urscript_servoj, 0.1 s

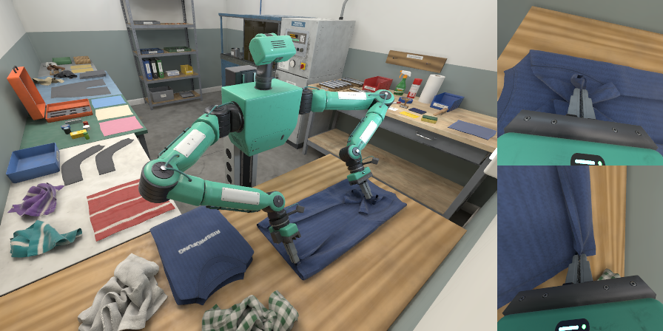R joints 89 54 -115 122 -152 61 1, 596 -248 854, 68 1 -73, 73 0 68, 3. L joints 96 55 -123 129 24 -64 99, 561 245 871, 71 0 -71, 0 -100 0, 3. Torso joints 600. Base. Camera 863 -646 1555, -66 48 -58, 57 82 3
servoj([1.5590, 0.9496, -2.0127, 2.1265, -2.6503, 1.0621, 0.0235]) # right
rq_move(248) # right
servoj([1.6755, 0.9544, -2.1489, 2.2510, 0.4241, -1.1248, 1.7215]) # left
rq_move(247) # left
set_torso([0.600])
set_base([0.000, 0.000, 0.0000])

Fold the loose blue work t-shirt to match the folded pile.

servoj([1.5575, 0.9504, -2.0128, 2.1280, -2.6536, 1.0633, 0.0254]) # right
rq_move(253) # right
servoj([1.6750, 0.9617, -2.1478, 2.2663, 0.4223, -1.1359, 1.7225]) # left
rq_move(248) # left
